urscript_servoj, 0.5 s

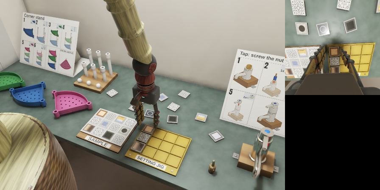R joints 45 37 35 90 1 17 -22, 408 -373 52, 0 0 -100, -40 -92 0, 55. Torso joints 429. Camera -285 -439 773, 76 9 -64, 7 -100 -6
servoj([0.7810, 0.6540, 0.6189, 1.5635, 0.0136, 0.2991, -0.3852])
rq_move(148)
set_torso([0.429])

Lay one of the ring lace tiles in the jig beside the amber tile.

servoj([0.6325, 0.7512, 0.5263, 1.3973, 0.0097, 0.4601, -0.0161])
